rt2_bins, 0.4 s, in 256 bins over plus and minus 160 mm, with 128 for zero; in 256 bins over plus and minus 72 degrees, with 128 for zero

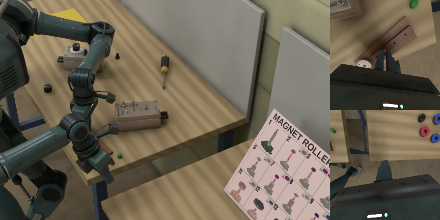R 466 -315 146, 36 9 -93, 71 -67 21, 0. L 342 -18 58, 0 0 -100, -16 -99 0, 8. Base. Camera 687 -1362 1247, -5 78 -63, 100 8 2

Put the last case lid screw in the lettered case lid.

0 128 128 128 128 128 128 254 150 145 158 128 128 140 240 128 128 128
